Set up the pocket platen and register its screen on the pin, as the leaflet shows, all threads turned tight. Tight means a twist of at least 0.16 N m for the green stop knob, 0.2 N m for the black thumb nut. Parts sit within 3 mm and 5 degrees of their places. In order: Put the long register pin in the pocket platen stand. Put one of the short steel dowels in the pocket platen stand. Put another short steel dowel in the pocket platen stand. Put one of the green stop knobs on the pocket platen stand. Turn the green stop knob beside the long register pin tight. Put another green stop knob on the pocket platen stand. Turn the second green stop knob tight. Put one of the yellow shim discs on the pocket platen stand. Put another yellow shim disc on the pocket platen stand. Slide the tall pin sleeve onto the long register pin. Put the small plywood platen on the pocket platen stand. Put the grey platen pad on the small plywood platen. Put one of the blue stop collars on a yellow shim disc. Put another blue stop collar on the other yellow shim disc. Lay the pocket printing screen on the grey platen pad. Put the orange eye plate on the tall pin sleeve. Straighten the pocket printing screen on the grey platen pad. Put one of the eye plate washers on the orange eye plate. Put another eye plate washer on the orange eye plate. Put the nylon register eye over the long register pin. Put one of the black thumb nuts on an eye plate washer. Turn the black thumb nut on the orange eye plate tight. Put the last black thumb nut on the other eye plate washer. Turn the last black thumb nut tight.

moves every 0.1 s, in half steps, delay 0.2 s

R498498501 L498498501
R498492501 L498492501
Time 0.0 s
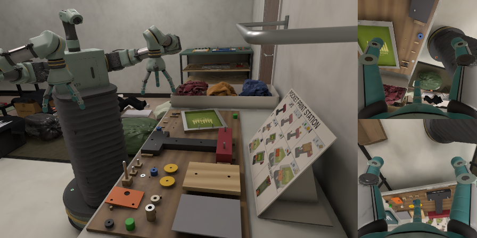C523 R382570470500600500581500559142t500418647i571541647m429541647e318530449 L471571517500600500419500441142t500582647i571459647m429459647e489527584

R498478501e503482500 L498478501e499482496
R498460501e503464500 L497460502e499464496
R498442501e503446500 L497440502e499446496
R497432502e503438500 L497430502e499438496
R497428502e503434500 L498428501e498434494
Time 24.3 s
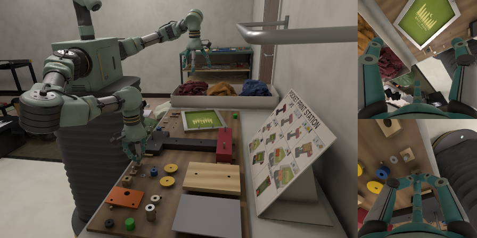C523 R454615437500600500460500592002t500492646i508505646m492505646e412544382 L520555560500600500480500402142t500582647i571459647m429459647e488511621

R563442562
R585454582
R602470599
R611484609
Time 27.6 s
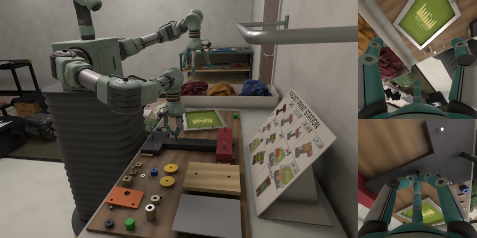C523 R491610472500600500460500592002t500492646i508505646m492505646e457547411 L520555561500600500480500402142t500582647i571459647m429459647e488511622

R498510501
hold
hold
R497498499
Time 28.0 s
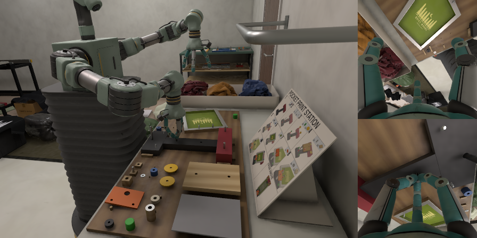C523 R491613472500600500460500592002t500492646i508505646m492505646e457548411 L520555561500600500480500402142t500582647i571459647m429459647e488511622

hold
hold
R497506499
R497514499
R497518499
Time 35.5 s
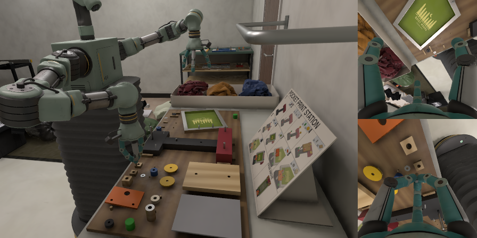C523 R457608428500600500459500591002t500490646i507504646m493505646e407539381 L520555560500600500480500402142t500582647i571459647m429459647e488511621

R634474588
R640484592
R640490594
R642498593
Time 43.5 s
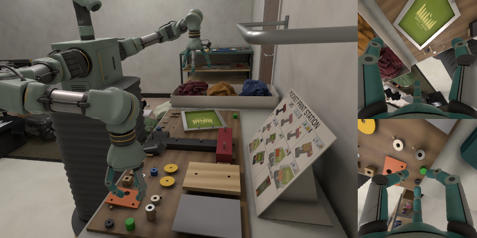C523 R462601368500600500479500402042t500471647i525514647m475515647e393529379 L520555560500600500480500402142t500582647i571459647m429459647e488511621

hold
hold
R498496501498498501500
hold
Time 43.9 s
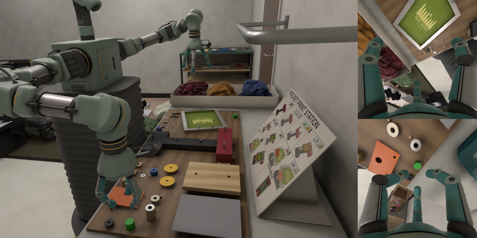C523 R460602365500600500489500401042t500471647i525514647m475515647e391530379 L520555560500600500480500402142t500582647i571459647m429459647e488511621

hold
hold
hold
hold
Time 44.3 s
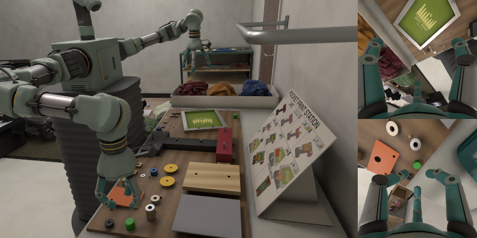C523 R460602365500600500490500401042t500471647i525514647m475515647e391530379 L520555560500600500480500402142t500582647i571459647m429459647e488511621

R499496504
R500496506
hold
hold
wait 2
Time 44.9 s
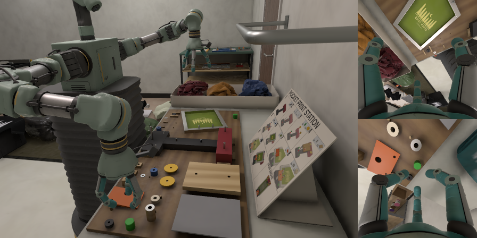C523 R460602365500600500490500401042t500471647i525514647m475515647e392530379 L520555560500600500480500402142t500582647i571459647m429459647e488511621

R499504503
R499514504
R499532504
R501550504e520506503
R501566504e526510501
R501572504e528510501
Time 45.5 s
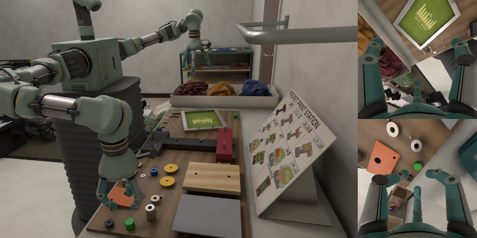C523 R460605365500600500490500401042t500471647i525514647m475515647e393530379 L520555560500600500480500402142t500582647i571459647m429459647e488511621

R499570503
R499562503t500505500i495497500m504497500
R499546503t500506500m505497500
R496530501t500506500i494497500m505497500
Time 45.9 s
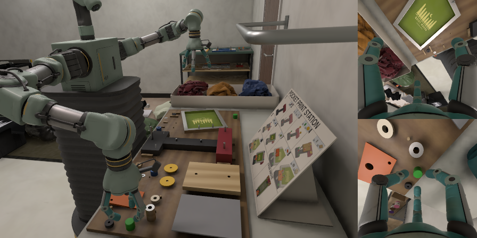C523 R461616365499600500490500401042t500471647i525514647m475515647e396532379 L520555560500600500480500402142t500582647i571459647m429459647e488511621

R499514503t500506500i494497500m505497500
Rt500506500i494497500m505497500
Rt500506500i494497500m505497500
Rt500506499i498499499m501499499
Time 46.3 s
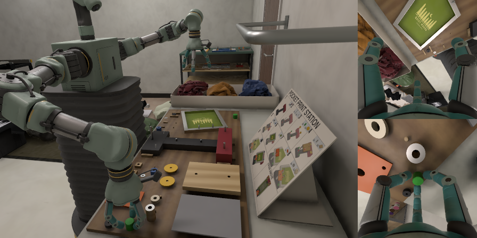C523 R460622365500600500490500401026t500479647i518510647m481511647e397533379 L520555560500600500480500402142t500582647i571459647m429459647e488511622

Rt500501499i497498498m503499498
Rt500505497i491495495m509495495
Rt500510495i485491492m516491493
Rt500513494i481490490m518490491
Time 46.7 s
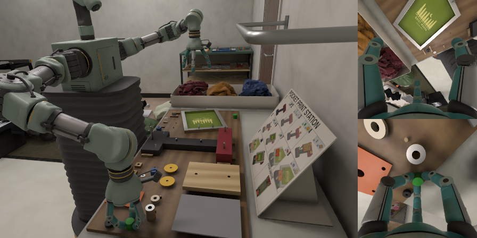C523 R461622366500600500490500401022t500483647i516509647m482510647e397533379 L520555560500600500480500402142t500582647i571459647m429459647e488511622

hold
Rm518491491
Ri483491491
R498492501
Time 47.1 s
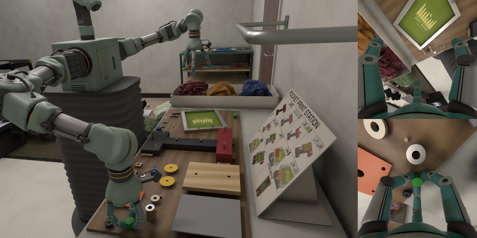C523 R461622366500600500490500401019t500484646i515508646m483509646e397533379 L520555560500600500480500402142t500582647i571459647m429459647e488511622

R498484501
R498468501
R499450503
R498428507502498499500
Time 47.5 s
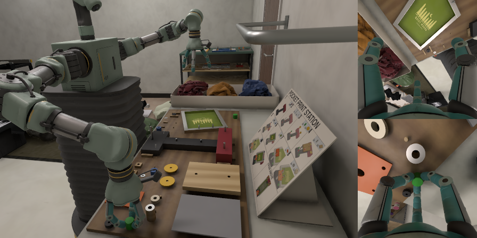C523 R461620365500600500490500401019t500484646i515508647m483509647e397533379 L520555560500600500480500402142t500582647i571459647m429459647e488511622

R498412513502494499500
R501408532500484500500
R503414554500470500500
R507430589500450500500
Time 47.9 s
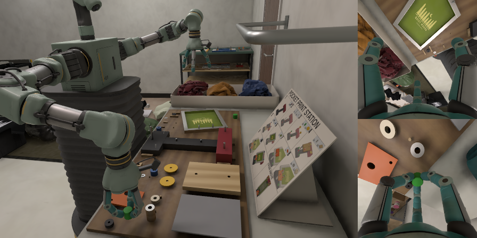C523 R461609367500600500492500400019t500484646i515508647m483509647e393530379 L520555560500600500480500402142t500582647i571459647m429459647e488511622

R508446616500432500500
R512460640500418500500
R513470653500410500500e537482504
R513480659500406500500e555478506
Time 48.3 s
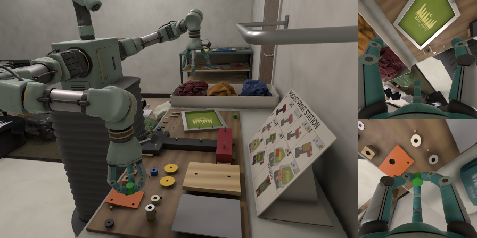C523 R462600382501600500523500403019t500484646i515508647m483509647e392529379 L520555560500600500480500402142t500582647i571459647m429459647e488511622

R512486662500404500500e567474508
R512492664500404500500i482492491
R512498664501404502500
R512502664501404502500
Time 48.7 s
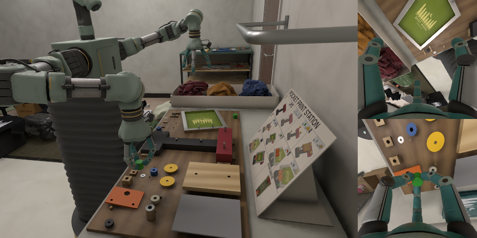C523 R465598407501600499568499426019t500484646i515508647m483509647e401525379 L520555560500600500480500402142t500582647i571459647m429459647e488511621

R512506664501404502500
R512512662502404499500
R511518660502406499500
R510522652502410499500
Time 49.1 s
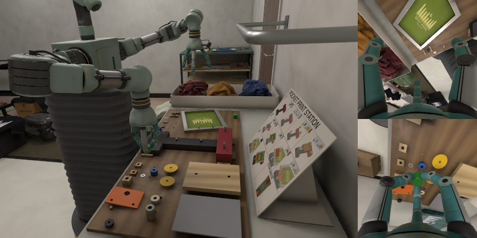C523 R467599432500600499595500470019t500484646i515508647m483509647e419522384 L520555560500600500480500402142t500582647i571459647m429459647e488511621

R508524640502418499500
R508524616503432501500
R505522590502446499500
R502518559502464499500
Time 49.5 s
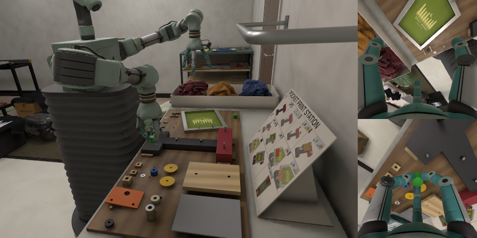C523 R469602453500600499599500515019t500484646i515508647m483509647e439522394 L520555561500600500480500402142t500582647i571459647m429459647e488511621

R500512534
R499506515500490500500
R498502507
hold
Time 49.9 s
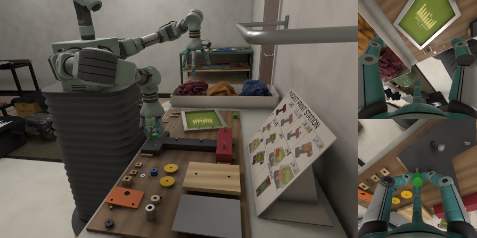C523 R469605461500600500595500530019t500484646i515508647m483509647e446523399 L520555561500600500480500402142t500582647i571459647m429459647e488511622

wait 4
R497498499
R497500497
hold
hold
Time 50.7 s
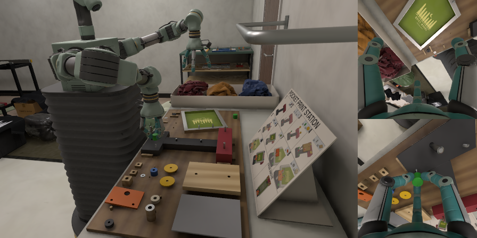C523 R469605461500600500595500531019t500484646i515508647m483509647e446523399 L520555561500600500480500402142t500582647i571459647m429459647e488511622

hold
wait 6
R497502499
R497506497
R497516497
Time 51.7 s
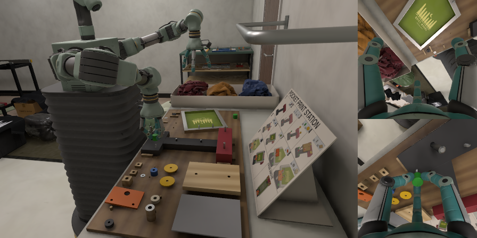C523 R469606461500600500595500531019t500484646i515508647m483509647e446523399 L520555561500600500480500402142t500582647i571459647m429459647e488511622

R497524497
R497526499
R496524499
R496518501
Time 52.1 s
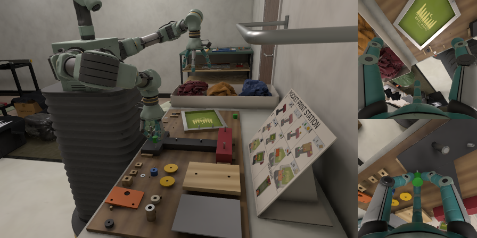C523 R469609460500600500595500531019t500484646i515508647m483509647e446525399 L520555561500600500480500402142t500582647i571459647m429459647e488511622

R498514501
hold
hold
Ri482493490m519492490
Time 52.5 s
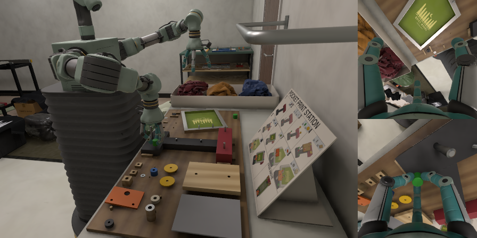C523 R469612461500600500595500531019t500484646i515508647m483509647e447527399 L520555561500600500480500402142t500582647i571459647m429459647e488511622

hold
hold
R498502501t499514493i479491488m522490488
R498506501t499515493i479490488m523489487
R498510501
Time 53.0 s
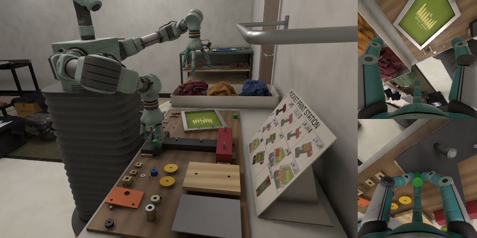C523 R469612461500600500595500531018t500484646i514509647m483509647e447528399 L520555561500600500480500402142t500582647i571459647m429459647e488511622

R498510501500508500500
R500508500500548500500i478490487
R501504502500594500500t499515492i478491488
R503502501500630500500
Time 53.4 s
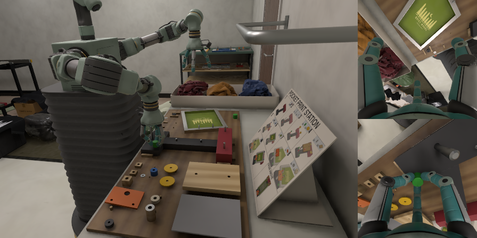C523 R469614461500600500596500529018t500484646i514508647m483509647e447529399 L520555561500600500480500402142t500582647i571459647m429459647e488511622

R503502501500650500500
R503502501500658500500
R502502499499660498500
R502502499499662498500
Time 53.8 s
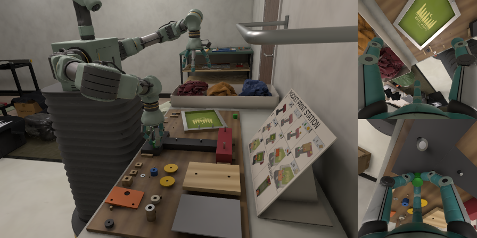C523 R469614461500600500594500465018t500484646i514508646m483509647e445535398 L520555561500600500480500402142t500582647i571459647m429459647e488511621

R502502499499662498500
R501502497502662499500
R501502497502662499500
R501502497502662499500
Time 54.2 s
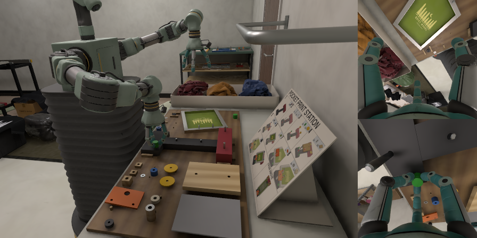C523 R470614461500600500536500407018t500485646i514508646m483509647e443542397 L520555561500600500480500402142t500582647i571459647m429459647e488511621

R499502498500662500500
R499502498500662500500
R499502498500662500500
R499502496500662500500
